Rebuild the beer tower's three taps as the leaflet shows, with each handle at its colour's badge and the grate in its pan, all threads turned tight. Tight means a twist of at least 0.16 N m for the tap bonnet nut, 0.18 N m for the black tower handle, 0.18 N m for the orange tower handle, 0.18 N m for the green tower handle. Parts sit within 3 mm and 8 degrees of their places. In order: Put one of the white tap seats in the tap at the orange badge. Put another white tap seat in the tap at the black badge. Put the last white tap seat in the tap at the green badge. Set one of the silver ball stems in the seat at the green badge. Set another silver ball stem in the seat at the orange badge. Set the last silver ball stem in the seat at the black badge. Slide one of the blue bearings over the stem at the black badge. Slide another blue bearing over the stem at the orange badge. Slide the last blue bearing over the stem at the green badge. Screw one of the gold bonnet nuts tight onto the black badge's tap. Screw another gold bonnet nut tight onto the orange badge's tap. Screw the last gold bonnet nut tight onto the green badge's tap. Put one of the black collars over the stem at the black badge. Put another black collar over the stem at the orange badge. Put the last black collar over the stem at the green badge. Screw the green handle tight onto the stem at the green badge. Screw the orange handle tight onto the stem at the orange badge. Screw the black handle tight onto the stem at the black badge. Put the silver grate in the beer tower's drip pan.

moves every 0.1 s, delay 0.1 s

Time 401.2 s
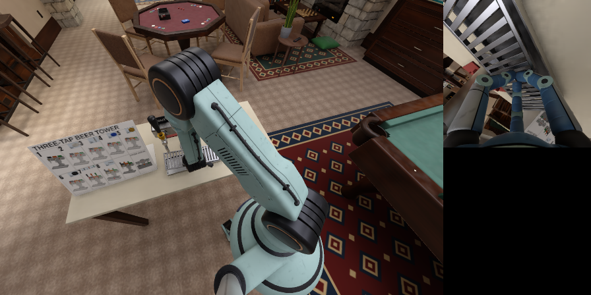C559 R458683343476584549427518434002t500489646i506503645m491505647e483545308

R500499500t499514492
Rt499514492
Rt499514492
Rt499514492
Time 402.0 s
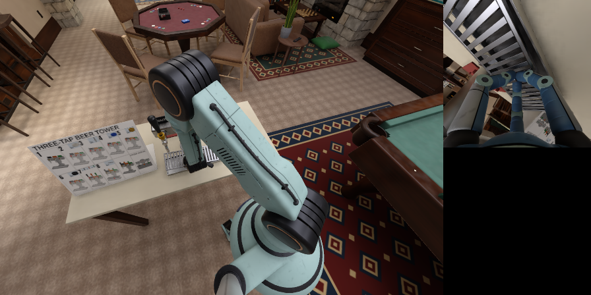C559 R458684343475583550427518434002t500489646i506503645m491505647e483545308

R503500501t499514492
R504500501t499514492
R504499500t499514492
R500499499t498515491i496497497
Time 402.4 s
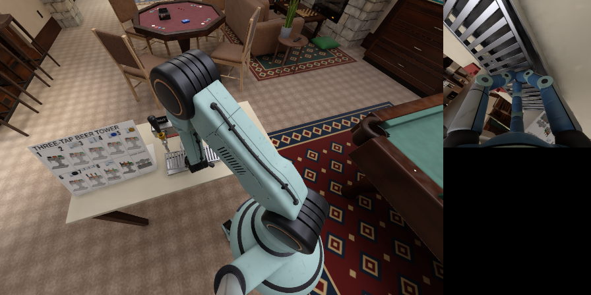C559 R459684343475583550427518434002t500490646i505503645m491506647e483546309

Rt498515492
Rt498513493
Rt498513493i496497498
Rt498513493
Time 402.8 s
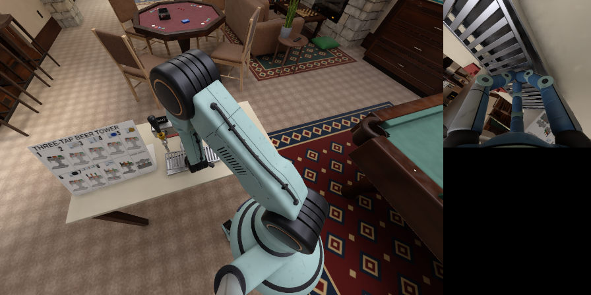C559 R459684343475583550427518434002t500490646i506503645m491506647e483545309

Rt498513492
Rt498513492i495497498
R500501498501500498500t498513492
R500503497501500496500t498513493
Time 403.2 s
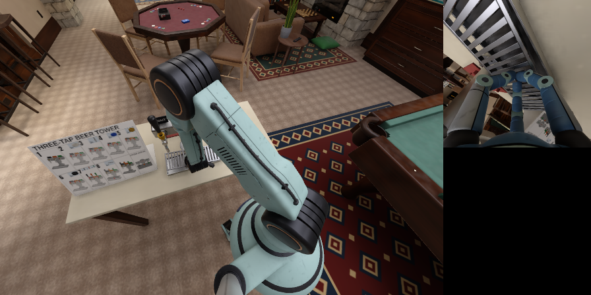C559 R459684343475583550427518434002t500490646i506503645m491506647e483545309

R499504496501500495500t498513493
R500503497502500495500t498513493
R500503497502500496500t498513492
R500503497501500496500t498514492
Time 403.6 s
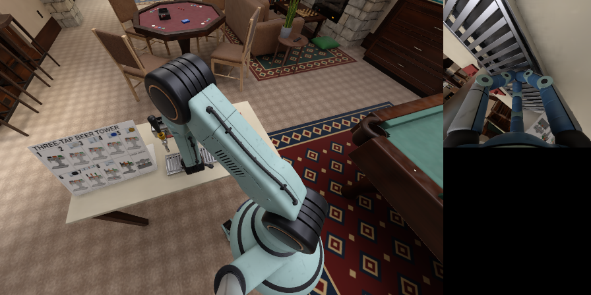C559 R459685342481584551428524434002t500490646i505503646m491506647e480547307

R500503498499500497500t498514492
R500503500497500498500t498513492
R500504500496500499500t498513492
R501504500495500499500t498513493
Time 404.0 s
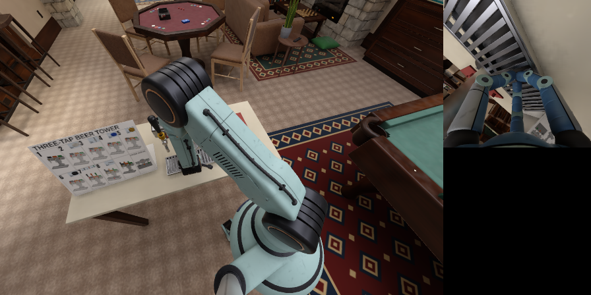C559 R459687341485585550430526434002t500490646i505503646m491506647e479548306

R501504500495500499500t498514492
R501504499496501499500t498515492
Rt498514492
R501501498499500499500t498513493i497498498
